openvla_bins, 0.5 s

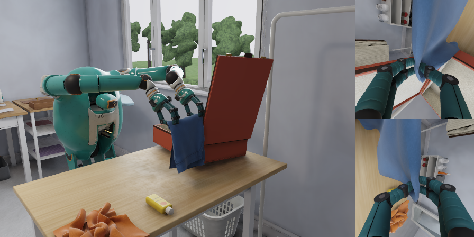R -21 20 1277, 55 79 -26, 55 -58 -60, 4, tips 0 -9 143, 12 13 146, -12 12 145. L 105 -18 1417, 56 79 -25, -54 58 61, 4, tips 0 16 145, 12 -6 145, -12 -4 146. Base. Camera 624, -1 -97 -25

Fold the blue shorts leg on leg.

143 136 130 128 128 128 0 128 128 128 128 128 128 128 128 128 144 136 130 129 128 127 0 128 128 128 128 128 128 128 128 128 128 128 128
